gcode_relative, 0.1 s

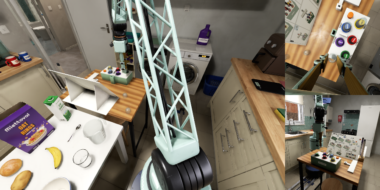R 763 -337 159, -2 1 -100, 64 -77 -2, 38. Base. Camera 39 152 659, 52 -51 -69, -70 -71 0

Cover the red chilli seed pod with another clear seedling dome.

G91 G1 X26.2 Y-2.4 Z0.8 A0.0 B0.0 C5.2 S34.6
